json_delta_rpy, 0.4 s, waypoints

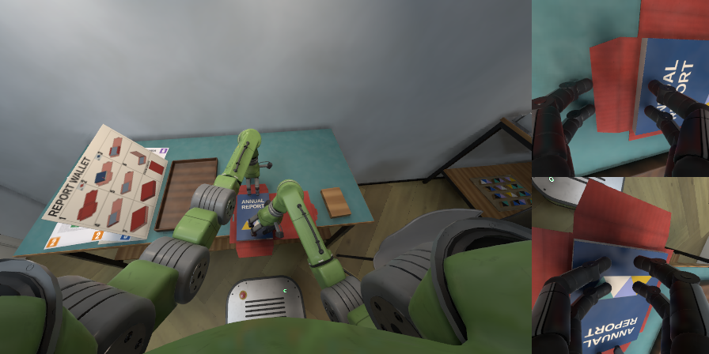R 345 -1 37, -10 41 -91, -22 88 42, 26, tips 19 -18 145, 18 24 146, -18 23 146, -18 -20 145. L 552 14 25, -26 0 -97, -97 1 26, 66, tips 19 41 147, 18 -41 146, -18 -41 146, -18 41 146. Base. Head -5 55. Camera 104 -6 746, 57 -5 -82, -9 -100 0

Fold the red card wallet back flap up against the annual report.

{"right": {"position": {"x": -0.8, "y": -1.8, "z": -4.5}, "rotation": {"roll": -0.2, "pitch": 0.1, "yaw": 0.1}, "grip": 0.36, "thumb": {"thumb_x": -0.4, "thumb_y": -19.2, "thumb_z": 4.3}, "index": {"index_x": 0.0, "index_y": 0.4, "index_z": 0.1}, "middle": {"middle_x": 0.0, "middle_y": 0.4, "middle_z": 0.1}, "ring": {"ring_x": 0.0, "ring_y": -10.7, "ring_z": 3.1}}, "left": {"position": {"x": -12.6, "y": 0.4, "z": -1.4}, "rotation": {"roll": 0.1, "pitch": 0.1, "yaw": 0.0}, "thumb": {"thumb_x": 0.0, "thumb_y": 0.2, "thumb_z": 0.0}, "index": {"index_x": 0.0, "index_y": 0.5, "index_z": 0.1}, "middle": {"middle_x": 0.0, "middle_y": -0.3, "middle_z": 0.0}, "ring": {"ring_x": 0.0, "ring_y": 0.3, "ring_z": 0.0}}, "base": {"forward": 0.0, "left": -0.2, "turn_left": 0.0}, "head": {"pan": -0.1, "tilt": 0.0}}
